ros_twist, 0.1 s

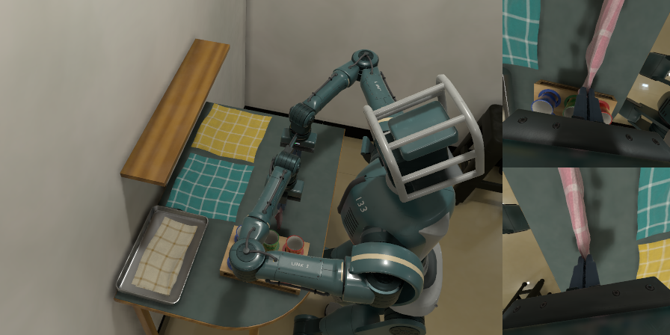R 323 -259 890, 0 0 -100, 100 1 0, 2. L 330 -59 892, 1 -1 -100, -100 -2 -1, 2. Base. Camera 243 731 2064, 14 -61 -78, -97 -25 2

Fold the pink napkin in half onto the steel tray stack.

right_twist: {linear: {x: 0.022, y: 0.002, z: 0.047}, angular: {x: 0.00, y: 0.00, z: 0.00}}
right_gripper: {position: 0.000}
left_twist: {linear: {x: 0.022, y: 0.000, z: 0.041}, angular: {x: 0.00, y: 0.00, z: 0.00}}
left_gripper: {position: 0.000}
cmd_vel: {linear: {x: 0.000, y: 0.000}, angular: {z: 0.00}}
